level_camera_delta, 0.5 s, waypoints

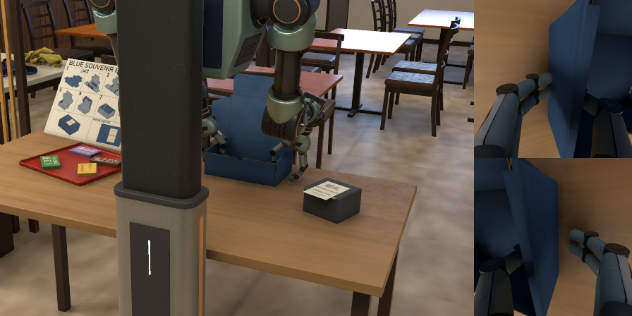R 170 689 1842, -29 95 12, 88 31 -36, 45, tips 0 -30 145, 12 32 146, -12 32 146. L -53 688 1935, 31 95 -4, 87 -30 -39, 11, tips 0 21 143, 12 -8 144, -12 -8 144. Base. Camera 715, 1 33 94, 100 -3 0

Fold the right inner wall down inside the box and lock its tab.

R503505500498501497496t500500501i500495501m500497501 L501507498499500501489t500478491i500516493m500516493 B500500500
